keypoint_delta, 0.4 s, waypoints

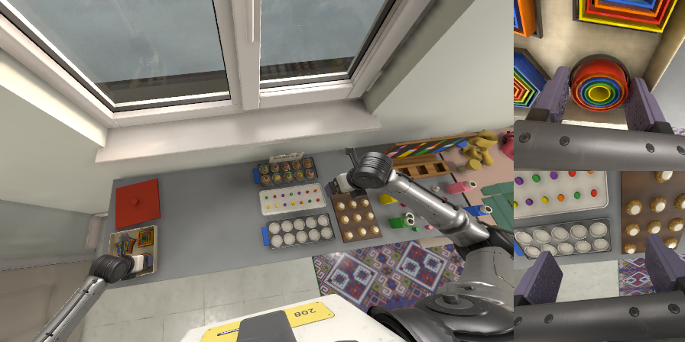R 301 603 169, 0 100 0, 98 0 20, 94. L -471 815 -86, 0 100 0, 99 0 15, 62. Head -12 69. Camera 839, 0 93 36, 100 0 0

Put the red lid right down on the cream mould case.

R500500500500500500500500500 L496473511477500496523500503 E499500
